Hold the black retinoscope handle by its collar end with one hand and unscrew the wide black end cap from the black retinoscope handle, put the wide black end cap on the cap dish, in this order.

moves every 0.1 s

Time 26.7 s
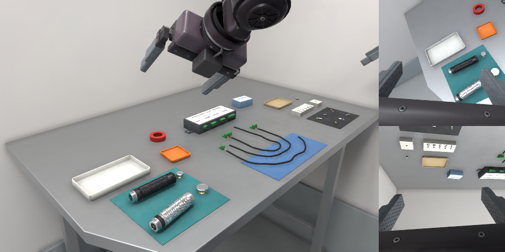C525 R651563517439567542445502417110e747545446 L495543384450565557586542527110e569492280

R501499499 L501499499500500500497
R501499499492509506500 L500501500500498500500
R500499499478524515500 L499504501501496499495
R500500499470533521500 L498508503502492498500
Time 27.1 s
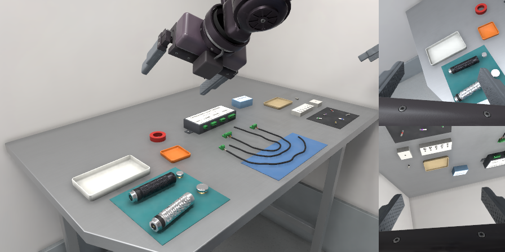C525 R651563517439567542428476434110e747546447 L495544385448565556585541532105e568492281

R501500499468535522500 L496512505503487497497
R501499500468535522500 L494515507504484497500
R500499500468535522500 L493516507504482497497
R500500499468535522500 L494517506503482496500
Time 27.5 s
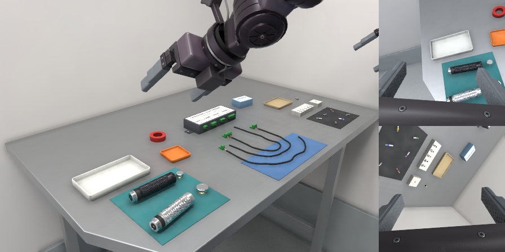C525 R651563517439567542426433500110e745549447 L492551388439565545577534554099e558494285

R501499499468535522500e500501500 L495516506504482496497
R501500499468535522500e502498499 L495517506504482497500
R501500499468535522500 L495517506503482497500
R501499499468535522500e503496500 L495517507503482496500
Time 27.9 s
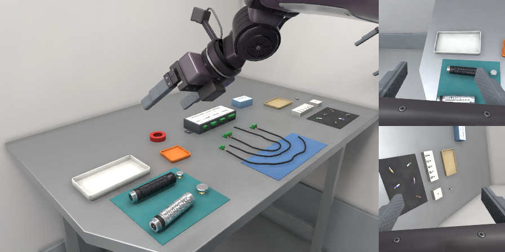C525 R651563517439567542462428558110e744550447 L490558391433566533563528573096e543504294

R500499499468535522500e504494500 L494517507504482496500
R500499499477526516500 L496513504503487498500
R501499499490512507500 L499505501501494499497
hold
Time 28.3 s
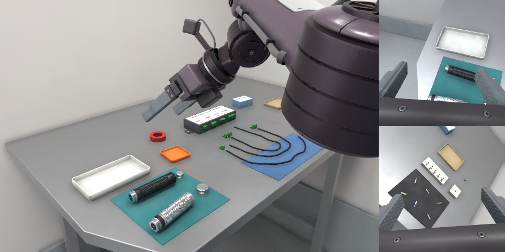C525 R650563517439567542504450586110e745549447 L488563393430568523549522584096e533519304

Le497500502
hold
hold
hold
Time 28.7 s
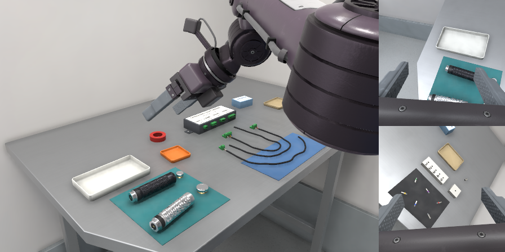C525 R651563517439567542504449586110e745548447 L488563393430568522549522584093e533519304

hold
Le499501502
Le499500501
Le499500501
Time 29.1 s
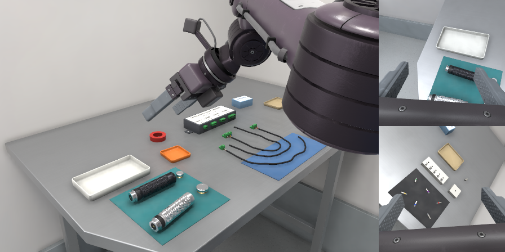C525 R651563517439567542504449586110e745548447 L488563393430568522549522584093e533519304

Le499499502
hold
Le499500502
Le499499502
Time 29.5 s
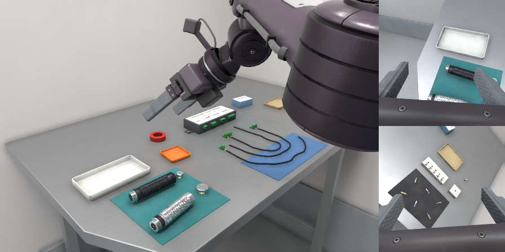C525 R651563517439567542504449586110e745548447 L488563393430568522549522584093e533518304

Le499499502
Le499501502
Le499499502
Le499499502
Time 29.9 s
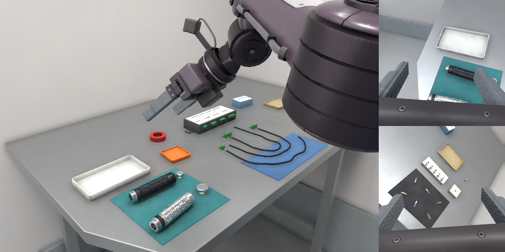C525 R651563517439567542504449586110e745548447 L488563393430568522549522584093e533519304

Le499499502
R501499499500500501500 L501500499500500500497e499500502
R501499499490510507500 L499505501501495499500e492503513
R501500499477525516500e499500502 L497512504503487498500e486478526
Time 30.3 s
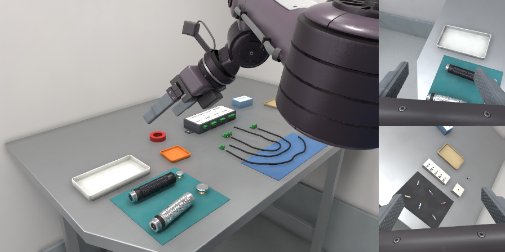C525 R651563516439567542511455589110e745549447 L488564393430569521546521586093e532519306

R500500500470533521500e502497501 L495516508504483497500e484465535
R500499499468535522500e503495500 L492518506504477496500e484452546
R501499499468535522500 L488519502504471496495e483443555
R501500499468535522500 L483519497504467498492e486443561
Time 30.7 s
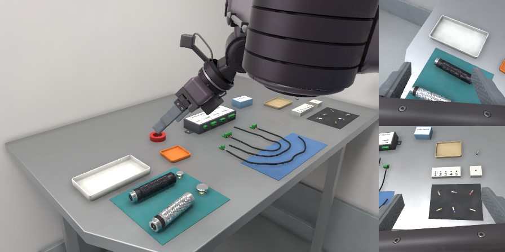C525 R651563517439567542568517572110e745548447 L489573400433573513532513594082e526513317

R501500500468535523500 L480518495503466499500e490451561
R501499500468535523500e502496499 L484516497503471498500e495467554
R501500499468535522500 L494518503504479496500e498486541
R500499497469534522500 L499519505504482496495
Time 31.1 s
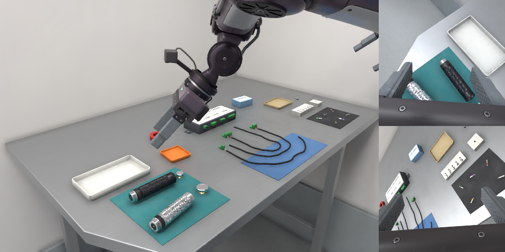C525 R651563517439567542576564510110e745549447 L483581401436576489492507599077e524499339

R500498497478524516500 L498518506504482496500
R500499499491510506500 L497518507504482496497
R500500499498502501500 L497518507504483496500
L498517508504483496497
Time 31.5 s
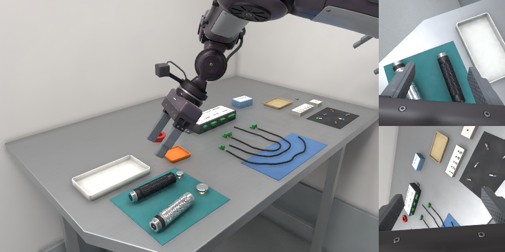C525 R650563517439567542569571488110e745550447 L482589404445580477466503594071e523501352

L498517507504482496500e503507530
Re502495501 L498517507504482496500e505503532
R501499499 L498516507504483497500e506504529
L498516507504484497500
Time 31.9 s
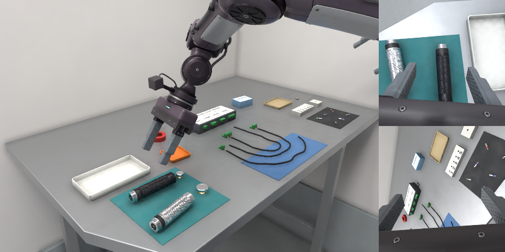C525 R651563517439567542570571489110e745549447 L480596408457585469442500581071e525503365

L499513506503488497500
L499508503502492498500
L499504500501495499500
L500501499
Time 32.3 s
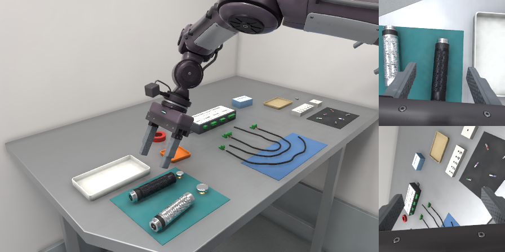C525 R651563517439567542570571489110e745549447 L480600409463587466432500574071e526507370

hold
hold
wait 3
R501498498 L500499498
R501498497
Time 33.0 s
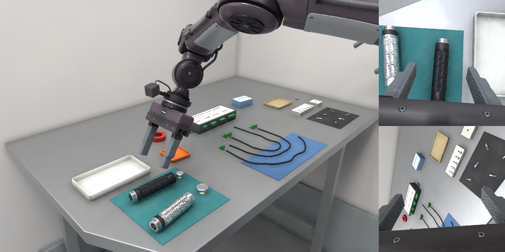C525 R651563517439567542569571489110e745549447 L480600409463587466433500574071e526507370

L501499498
L501499498
hold
R500499499 L499501498500500500479
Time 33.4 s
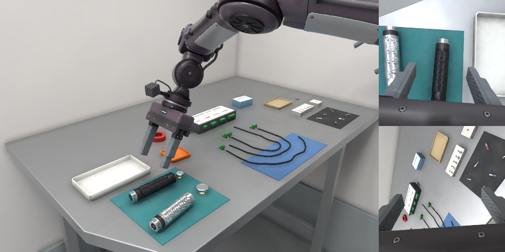C525 R651563516439567542569571489110e745550447 L480600409463587466433500574071e526507370

L497505496
L493511492
L487520487
L484526485
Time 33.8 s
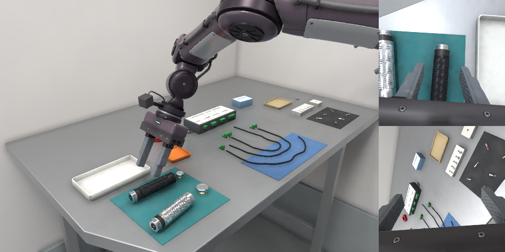C525 R651563517438567542569571489110e745549447 L477605406463586466433500574050e525510370

L487527486501501500500
L491524490
L495520493
L498515496
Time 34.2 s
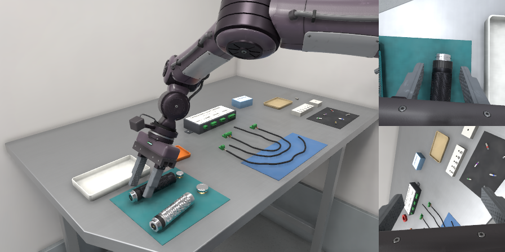C525 R651563516439567542570571489110e745549447 L472617402463587467433500574050e524516369

L499510498
L499506499
L500503499
hold
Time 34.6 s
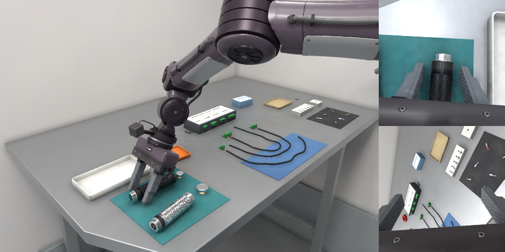C525 R651563516439567542569571489110e745549447 L471620401463587467433500575050e525518369

L501499499500500500460
L501499499500500500460
L501499499500500500460
L500499499
L500499499500500500460
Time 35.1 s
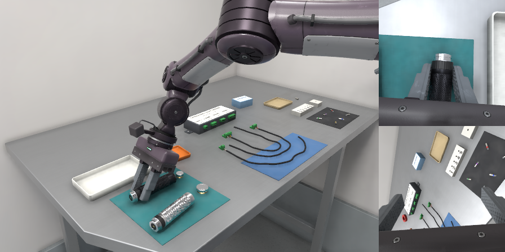C525 R651563516439567542569571489110e745549447 L471619402463587467433500574030e525518370

L501499499500500500490
L501499499500500500490
L501499499500500500490
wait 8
R495500495499500501494 L501493499
R488502491498499503488 L501485499
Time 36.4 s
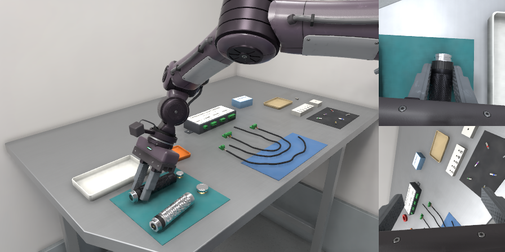C525 R650563516438567541569571488110e745549447 L472619402463587466433500575029e525518369

R479503485496498505500 L501475500
R470505479494497507483 L504467502501500500500
R465506476493497508500 L511468509503502500500
R464506475492497509494e498495509 L520475517505505500500
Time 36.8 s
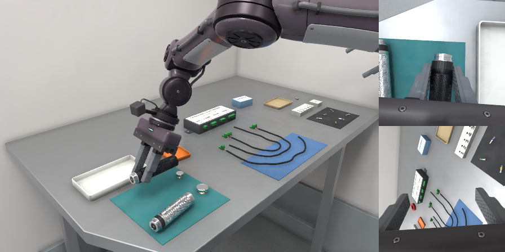C525 R639565509432564535564576485093e744549449 L473608403463587468434499575029e524511365

R464506475492496509500e498494510 L529482525507507500500
R463507474492496509494e497494511 L535487531509509500500
R463506474493497509500e494496512 L537490534510510500500
R464506475493497509494e488508511 L538490535510509499500
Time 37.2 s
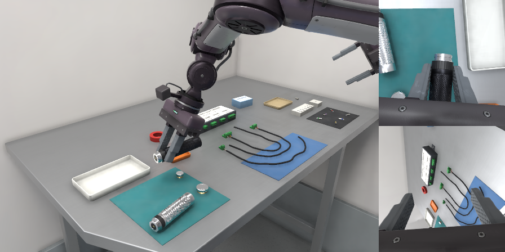C525 R620569497421557523553582478081e742547453 L488600417459590486445488583029e523506361

R464506475492496509500e483519510 L538490535510509499500
R463506475492496510495e480522509 L538490535511510499500
R464505475492496509500e478524507 L538489534510510499500
R464505474493496509494e475528503 L538489534510509499500
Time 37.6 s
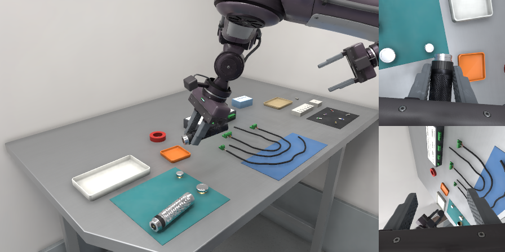C525 R604572487413549511544585470070e734556457 L505596433459591506457475587029e524504362

R463505474493497509500 L538489535510509500500
R463506475492497509494 L539489535510510500500
R463505475492496509500 L539489534510510500500
R464505475493496509497 L538489534510510499500e504498512
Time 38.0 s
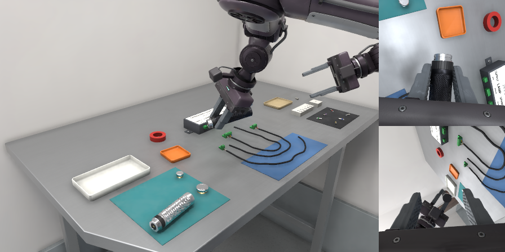C525 R588574476407537502534586462058e722569456 L521591449461589525470462588029e525503366

R465505476493497509500 L537489533510509499500e505498514
R468505478493497508500 L535489530510508500500e505499514
R477504483495498506500 L527492522507507500500e504500511
R486501489497499504500 L516494514504504500500
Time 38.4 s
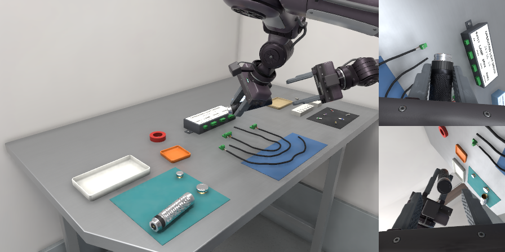C525 R574577467404526495526585455055e711579451 L536588462466585541481451585029e527502372

R494500494 L508496506502502499500
R498499497
L501499499501500500500
hold
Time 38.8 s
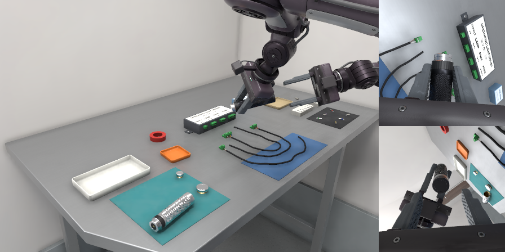C525 R572577465403525494525585454055e710580450 L537587464467584543482450584029e528503373

hold
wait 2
R501500500
R502500500
hold
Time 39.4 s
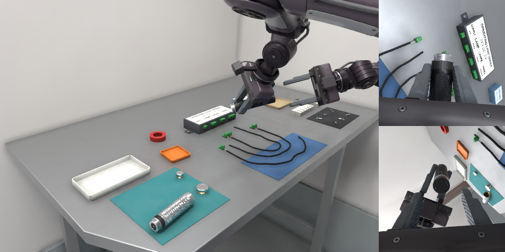C525 R572577466403525494525585454055e710580450 L537587464467584543482449584029e528503373

hold
hold
R496500499498500500495
R492501498495501500490
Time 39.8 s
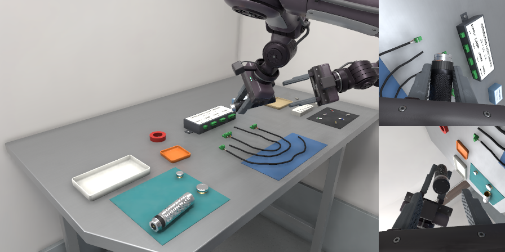C525 R572577466403525494525585453055e709580451 L538587464467584543482449584029e528503373

R486503498492502500500
R481504498490502500487
R481504498492502500500
R485503498495501500500
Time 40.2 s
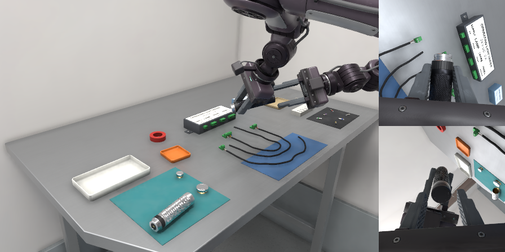C525 R564579465403524493523578442042e701583449 L537587464467584543482449584029e528503373

R491502499
R496501498
R499500499
hold
hold
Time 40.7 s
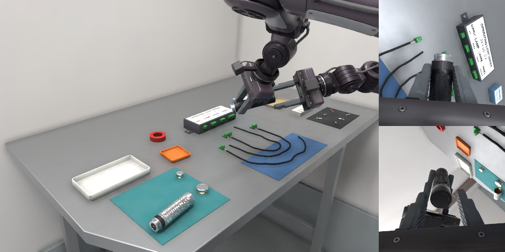C525 R561580465403524493523577440042e698584449 L537587464467584543482449584029e528503373

R501499499500500500460
R501499499500500500460
R501499499500500500460
R501499499500500500460
hold
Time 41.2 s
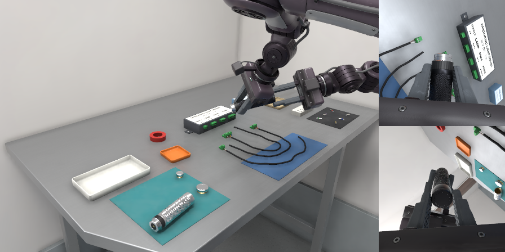C525 R561580465403524493523577440029e698584449 L537587464467584543482449584029e528503373

hold
hold
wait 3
R500499499521495501500
R500499499543489503500
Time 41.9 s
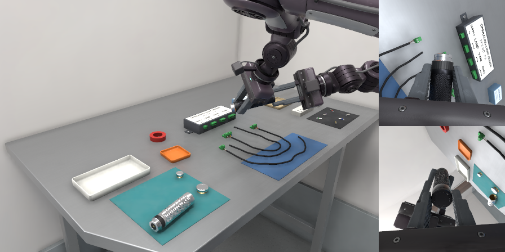C525 R561580465403524493525588460028e699583451 L537587464467583544482449584029e527503372

R501500499550487503500e507485522
R501500499550487503500
R501499499550487503500
R501499499550487503500
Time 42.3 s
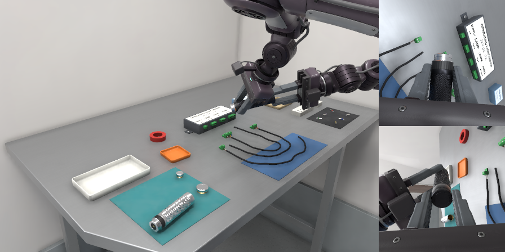C525 R561580465403524493520591537028e702577459 L537587464467584543482449584029e528503373

R501500498550487504500
R501500498550487504500
R501500499550487503500
R501499499550487503500e500485516 L501498499
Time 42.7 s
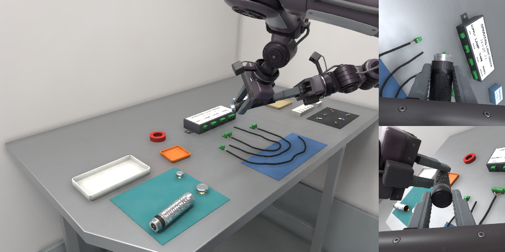C525 R561580465403524493503539592028e704571465 L537587464466584543482449584029e528503373

R501500499550487503500
R501500499550488503500
R501500499550488503500
R501500499550487503500
